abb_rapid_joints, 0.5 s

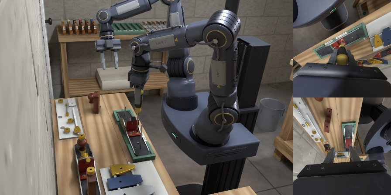R joints -33 12 -49 99 19 77 70, 403 -224 1094, 0 50 -87, -100 0 0, 46. L joints -23 20 21 109 -23 68 -158, 338 30 1053, 0 -1 -100, 54 84 -1, 29. Torso joints 527. Base. Camera 651 1018 1612, -29 -83 -47, -95 30 6
T_ROB_R: MoveAbsJ [-33.3,11.6,-49.0,98.9,18.8,77.1,69.7], vmax, fine, tool0;
T_ROB_R: g_MoveTo 45.6;
T_ROB_L: MoveAbsJ [-22.6,20.3,20.5,108.5,-23.0,68.1,-158.4], vmax, fine, tool0;
T_ROB_L: g_MoveTo 28.8;
Set_torso [527.1];
Set_base [0.0,0.0,0.0];

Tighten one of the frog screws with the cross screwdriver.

T_ROB_L: MoveAbsJ [-23.8,19.8,19.4,107.6,-22.3,69.4,-151.1], vmax, fine, tool0;
T_ROB_L: g_MoveTo 0.2;
